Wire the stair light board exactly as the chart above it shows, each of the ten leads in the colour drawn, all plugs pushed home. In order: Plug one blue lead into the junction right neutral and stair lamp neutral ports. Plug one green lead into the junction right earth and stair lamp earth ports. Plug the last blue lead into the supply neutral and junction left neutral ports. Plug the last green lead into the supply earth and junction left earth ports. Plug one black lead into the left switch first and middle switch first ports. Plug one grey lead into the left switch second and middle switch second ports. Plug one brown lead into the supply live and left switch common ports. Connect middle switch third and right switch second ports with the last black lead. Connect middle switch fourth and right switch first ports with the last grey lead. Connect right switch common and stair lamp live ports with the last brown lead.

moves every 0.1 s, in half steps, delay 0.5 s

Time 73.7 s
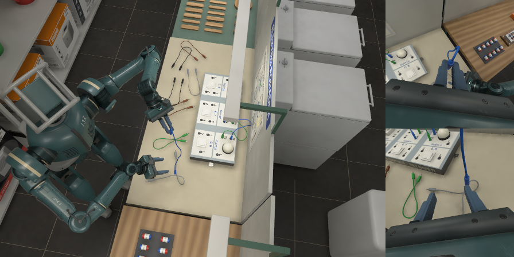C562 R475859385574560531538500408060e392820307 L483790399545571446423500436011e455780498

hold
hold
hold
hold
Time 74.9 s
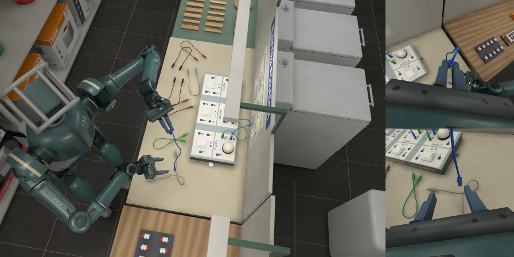C562 R475859385574560531538500408060e392820307 L483790399545571446423500436011e455780498

hold
hold
hold
hold
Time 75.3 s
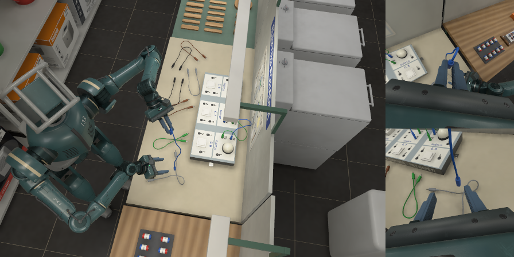C562 R475859385574560531538500408060e392820307 L483790399545571446423500436011e455780498

hold
hold
hold
hold
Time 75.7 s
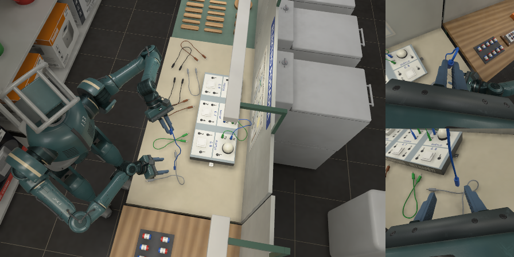C562 R475859385574560531538500408060e392820307 L483790399545571446423500436011e455780498

hold
hold
hold
hold
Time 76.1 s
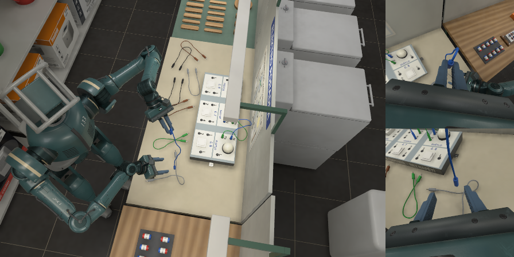C562 R475859385574560531538500408060e392820307 L483790399545571446423500436011e455780498

hold
hold
hold
hold
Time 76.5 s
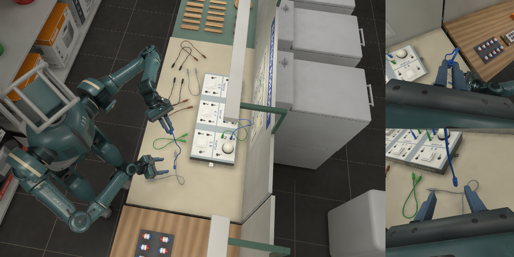C562 R475859385574560531538500408060e392820307 L483790399545571446423500436011e455780498

R507508500498500504480
R516518500496500509500
R528528499494500513500
R535534500492500517500
R538528505494500513500
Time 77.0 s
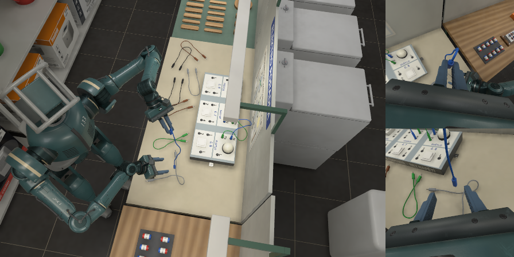C562 R475859385574560531538500408060e392820307 L483790399545571446423500436011e455780498

R536516509498500508500
R526508508
R518504506498500501460
hold
